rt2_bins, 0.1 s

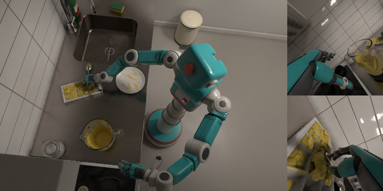R 399 -458 45, 23 -34 -91, 71 -58 40, 17, tips 10 18 82, 15 44 83, 4 44 83, -7 27 43, -14 26 39. L 486 88 333, 10 -51 -86, -60 65 -46, 63, tips 10 8 81, 14 -69 82, 3 -70 83, -8 -70 80, -19 -69 68. Camera 484 107 1153, -26 -24 -94, -77 63 5

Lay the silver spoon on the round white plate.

0 128 128 128 128 129 128 229 128 130 128 128 125 128 128 126 128 128 128 128 128 128 128 128 128 128 128 128 128 0 128 128 128 128 128 128 128 128 128 128 128 128 128 128 128
